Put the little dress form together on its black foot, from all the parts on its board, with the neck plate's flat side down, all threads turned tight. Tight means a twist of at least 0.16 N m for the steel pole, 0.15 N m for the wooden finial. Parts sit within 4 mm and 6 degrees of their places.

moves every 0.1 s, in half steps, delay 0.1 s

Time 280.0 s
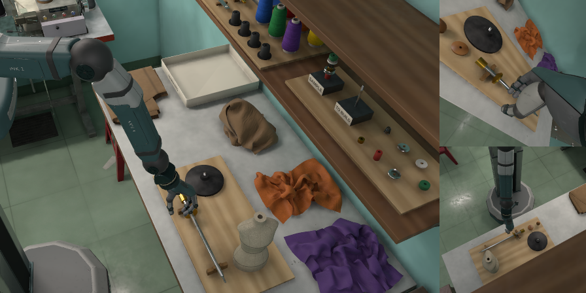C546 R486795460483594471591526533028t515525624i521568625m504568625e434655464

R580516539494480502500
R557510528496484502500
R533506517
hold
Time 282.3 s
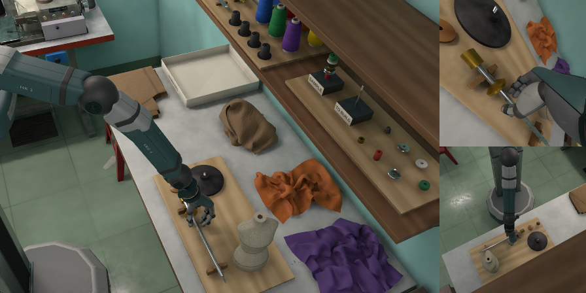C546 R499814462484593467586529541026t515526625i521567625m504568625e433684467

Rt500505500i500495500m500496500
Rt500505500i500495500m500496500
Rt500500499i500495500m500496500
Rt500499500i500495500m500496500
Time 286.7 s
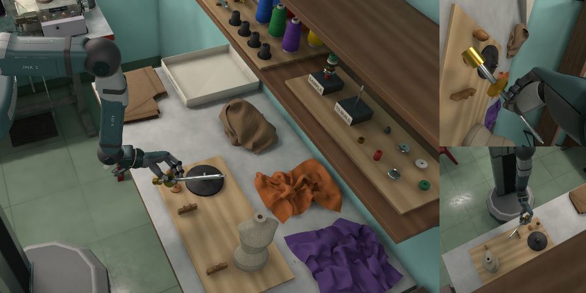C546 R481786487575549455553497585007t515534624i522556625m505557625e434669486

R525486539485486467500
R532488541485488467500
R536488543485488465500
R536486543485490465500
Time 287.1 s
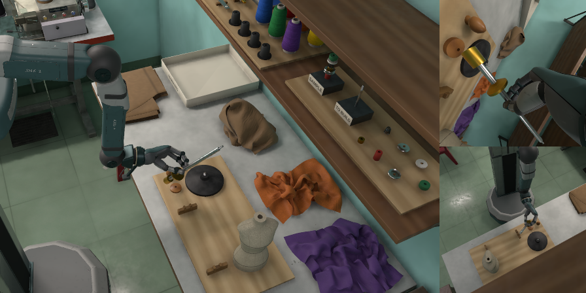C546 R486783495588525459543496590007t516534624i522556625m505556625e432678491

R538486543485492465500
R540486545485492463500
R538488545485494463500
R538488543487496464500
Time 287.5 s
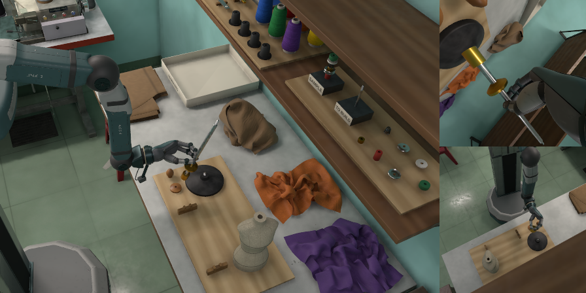C546 R495779504593497464536496593007t516534624i522556625m505556625e429689494

R533488539487498468500
R529490533489498474500
R521492523493500482500
R513492518496500488500
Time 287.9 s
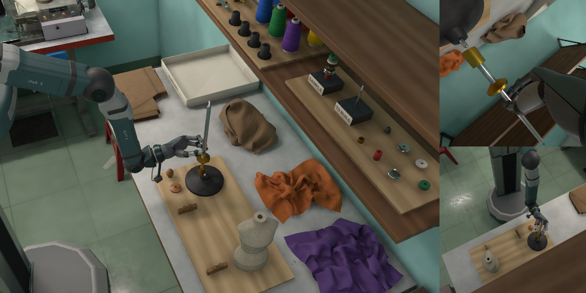C546 R502776512590473467534497594007t516534624i522556625m505556625e424701496

R506494510498500494500
hold
hold
hold
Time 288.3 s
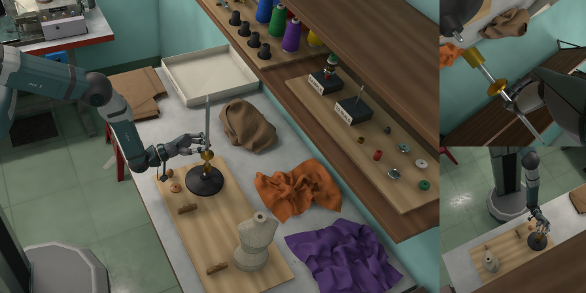C546 R504775514588467467534496594007t516534624i522556625m505556625e423704496

hold
R498506500500500502500
R498512500498500506500
R498514500498500506500
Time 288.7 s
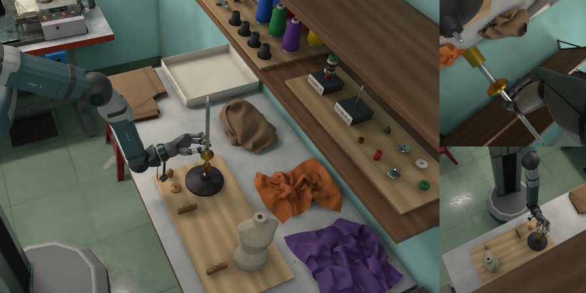C546 R503776514589467467534497594007t516534624i522556625m505556625e423704496

R498512500498500504500
R498512500
R500510500
R500512500
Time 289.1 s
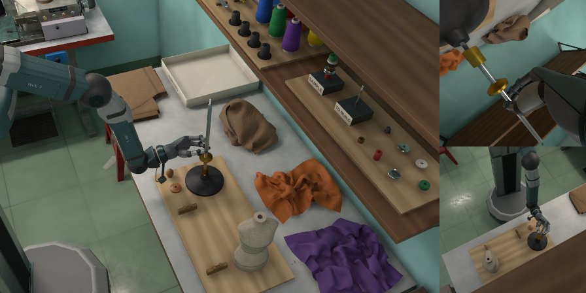C546 R503779514590470468534499594007t516534624i522556625m505556625e422706496

R500510498
hold
R500500500
hold
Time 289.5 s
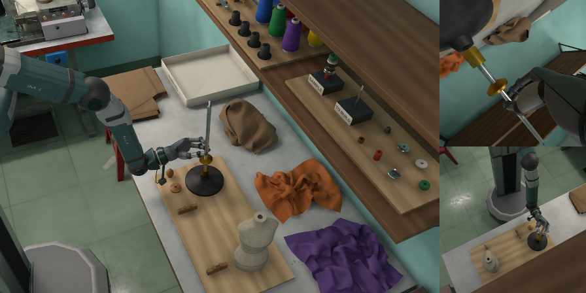C546 R503781514590470468534499594007t516534624i522556625m505556625e421708496

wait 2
R500502500t502518494i499491497m500494497
Rt501505499i500504501m500502500
Rt500482503i501519504m500515503
Rt499465501i503542501m501538503
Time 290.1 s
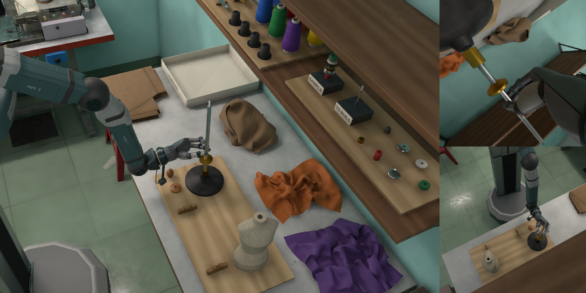C546 R503781514590470468534499594009t515533625i522558626m504558625e421708496

R500500502t500456498i501537500m502542501
Ri500524497
Rt500484497i500514496m501515498
Rm500508498
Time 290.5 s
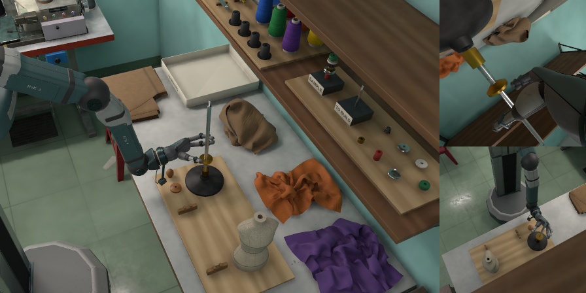C546 R503781514590470468533499594093t515491624i523597627m506600627e421708496

hold
R500490500498500504500t500512501i500492499m500491499
R498474498494500510500
R498448498489500520500t500514501i500491500m500489500
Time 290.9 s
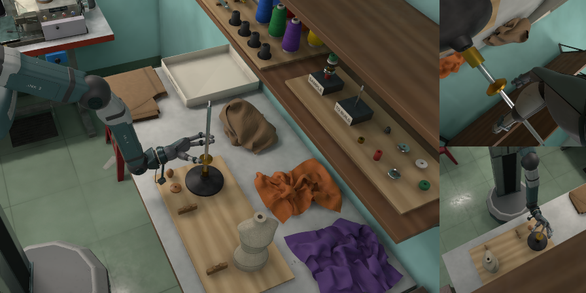C546 R503780514590471468534500594089t515494624i523596626m506600626e422707496

R498424498481502533500t500511500i500491499m500488500
R498406498476500541500t500512500i500489500m500488500
R498400496472500543500t500512500i500489500m500488500
R500402496470498543500t500511500i500488500m500488500
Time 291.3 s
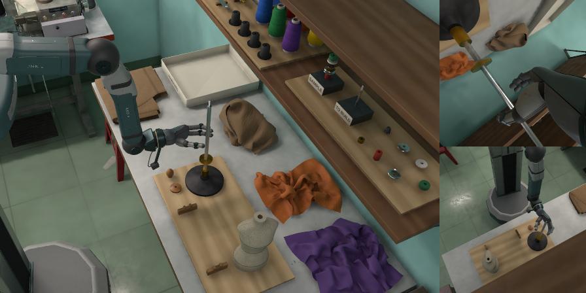C546 R502765514595489471531522593060t515509625i523584625m506585626e430678499

R502408496468498545500t500510500i500488500m500488500
R502412496468496545500t500509500i500493500m500489500
R502412496468494545500t500504500i500495500m500494500
R502414496468492545500t500503500i500497500m500497500
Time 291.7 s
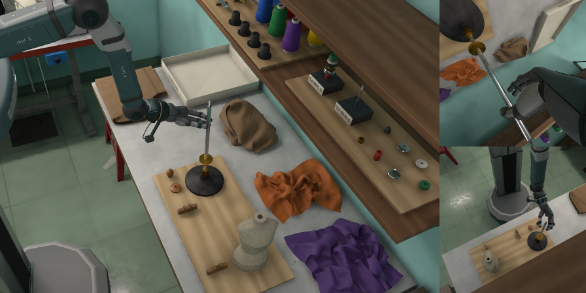C546 R502748514596512473518550585035t515521625i523572626m506571626e427642498

R504414496468492545500t500501500i500498500
R504422496470488545500t501508498i500495499m500495498
R506432496468486543500t500503499i500498499m500498499
R506450498468482541500t500501500i501500500m500501500
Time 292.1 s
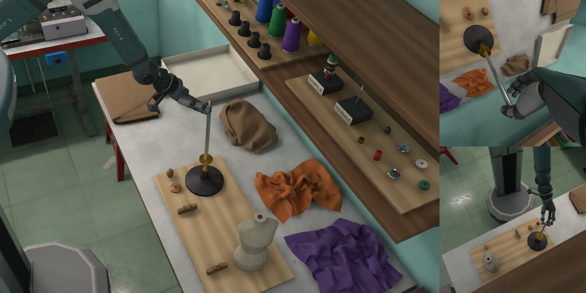C546 R502732514590535475493569572027t516525624i523568625m506568625e416618494

R506468498467478539500
R506484498469472537500i500502501m500502501
R506496496471470535500i500501500
R506502496473468535500
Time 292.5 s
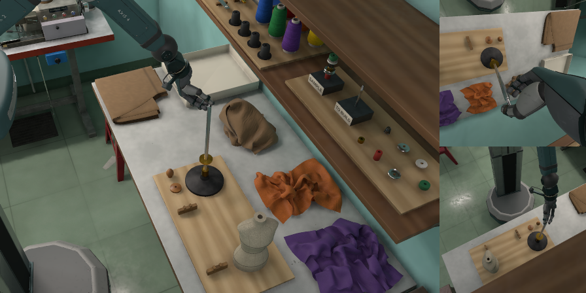C546 R503727514583553480463578551030t515525624i524569626m506570625e412613493

R506502496475466535500
R506502496477464535500
R506502496481460533500
R506502496485458527500
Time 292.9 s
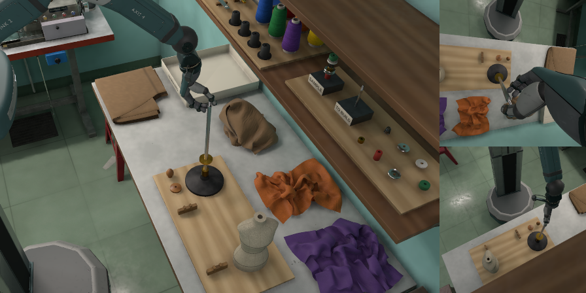C546 R503728513571569489435572524030t515524624i524569625m506570626e416619493

R504504496489458522500
R502504496493464516500
R502502496494474512500
R502500498498486506500
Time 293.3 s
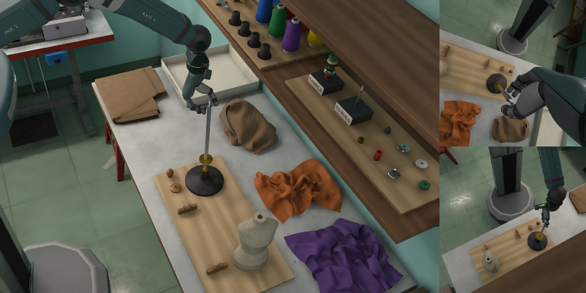C546 R504729513562578502422562499030t515524624i524569625m506570626e420625494

R500500500500494502500
hold
R500500500500500500500
hold
hold
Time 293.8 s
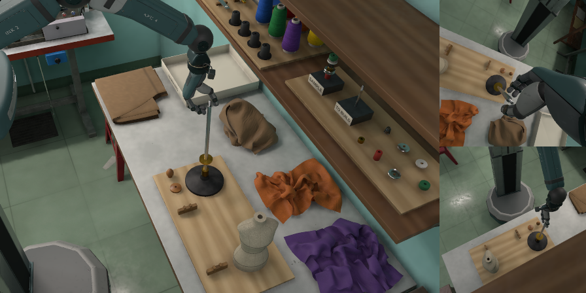C546 R504729513560580504421561495030t515524624i524569625m506570626e421626494

hold
R500502498t500505500i500495500m500495500
R500504498500502502500
Rt500505500i500495500m500494500
Rt500504500i500495500m500494500
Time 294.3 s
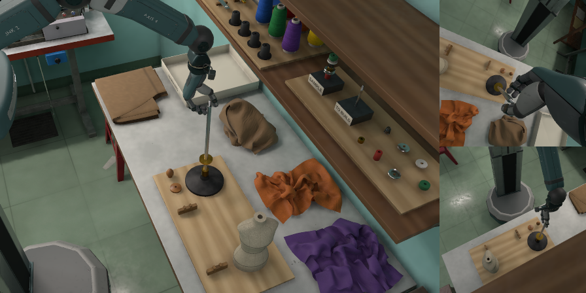C546 R504730513560580504420560495023t515528624i524566625m506566626e422626494

Rt500504500i500495500m500494500
Rt500499500i500495500m500494500
Ri500495500m500493499
Ri499500500m500492499
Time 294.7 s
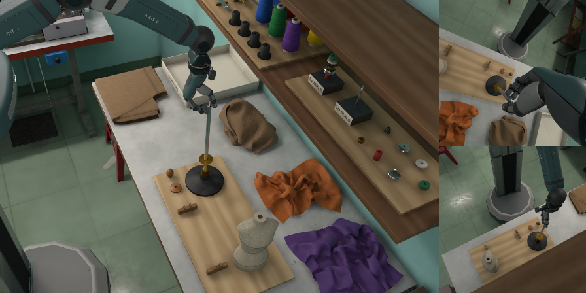C546 R504730513560580503420560495017t515528625i524560626m506562627e422627494

R502500500m500492499
Rm500492499
Rm500491498
R502500500500506500500t500507499i500496499m500496497
R502500502500544498500t500512497i499493498m500495496
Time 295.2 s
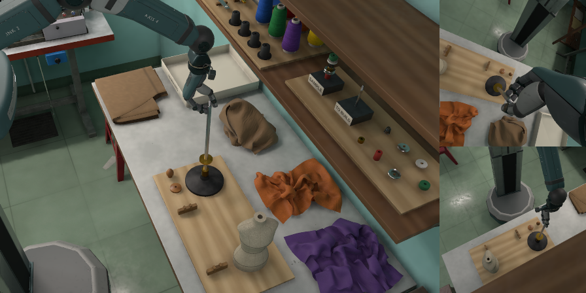C546 R504730513559580503420560495016t516527625i523561626m506556627e422627494

R504500506500586498500t501515496i499491497m500494496
R506500508500610500500t501512497i499493498m500494497
R506500508500614500500i498492497m500493497
R508500506500616498500
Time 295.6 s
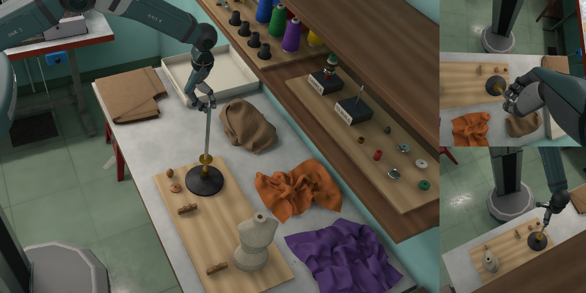C546 R504730513554580474427560533011t515531624i524560625m506556626e423631496

R508500504500620498500i498491497
R510500502500620498500i498492498
R510502500500622498500
R510502498500622498500
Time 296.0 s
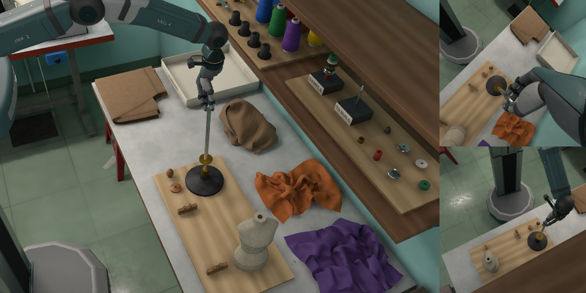C546 R505730514517580442475560576012t515532624i524560626m506556626e427640497

R510502496500624498500
R508502494500624500500
R506502492500626500500
R506502490500626500500
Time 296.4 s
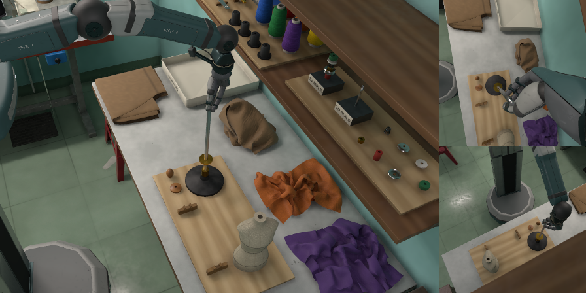C546 R505730513468580449542560568012t515531624i524560626m506556626e430648495

R504502488500626502500
R500502488500624502500
R498502488500622502500t503510497i498492497m500494497
R496502490500622502500
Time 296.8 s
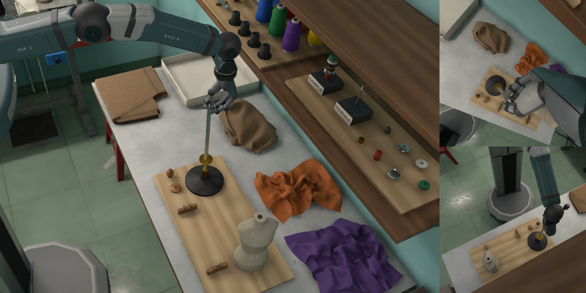C546 R505730513441580492579560510011t515531624i524560626m506556626e430646491

R494500490500622502500
R492500492500620502500
R492500494500618502500
R490500496500616502500
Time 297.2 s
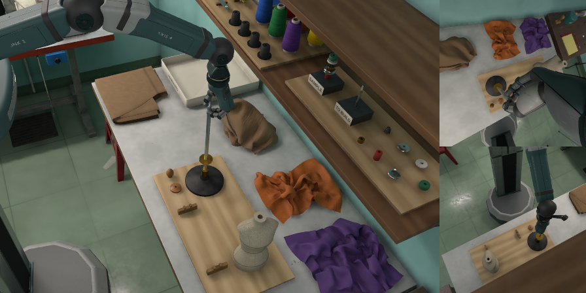C546 R504730512456580540560560447011t516532623i524560625m506556626e428636488

R490500498500616502500
R490500502500614504500
R490500502500614502500i498491497m500495498
R492500504500612502500
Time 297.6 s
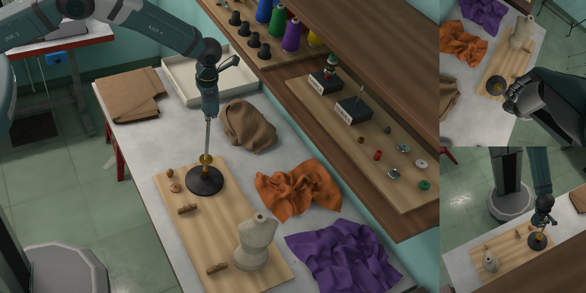C546 R504730512499580560502560420011t516532623i524560626m506556626e424628488

R492500506500612502500
R494500508500610500500
R496500508500602500500
R498500506500568500500
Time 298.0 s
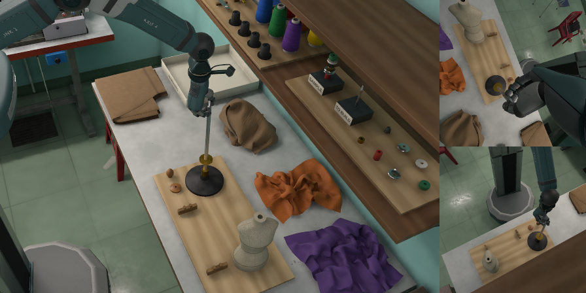C546 R504730513541580543444560442011t516532623i524560625m506556626e422625490

hold
hold
Ri497490496m500496498
Rt502507498i498492497m500497499
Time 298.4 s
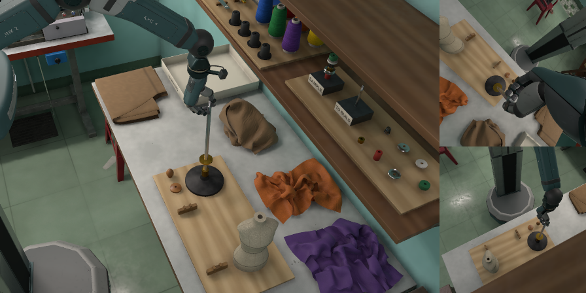C546 R504730513552581529429559461011t516532623i524560625m506556626e422626492

R502498498t501502499i499497499m500499499
Rt500499500i500501500m500501500
Rt500497500i500503500m500503500
R500496498500494498500t500495500i500505500m500505500
R502498494500458498500t500491501i500508500m500514500
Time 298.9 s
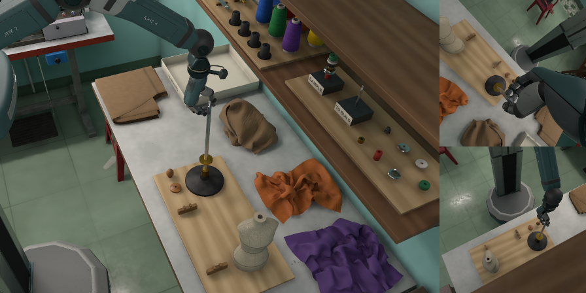C546 R504730513552580529430559461014t515530623i525562625m506557626e422626492

R506500492500416500500t500495501i499507500m500514499
R508500492500394500500t500499501i499503500m500508500
R510500494500390500500m500501500
R510500496500388500500i500499500
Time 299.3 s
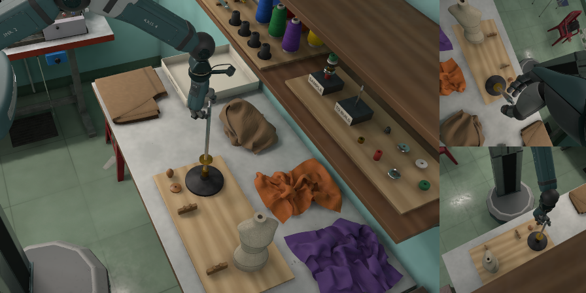C546 R504730512533580550456560433031t515524624i524569625m506571625e422626489

R510500500500388500500m500498500
R510500502500386500500
R510500502500386500500
R510500504500384498500
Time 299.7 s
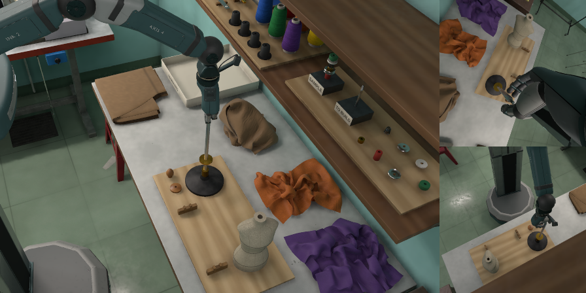C546 R504730512487580559516560422028t516525624i524568625m506569625e425631487

R508500506500382498500
R506500510500380500500
R504500512500380500500
R502502512500380500500
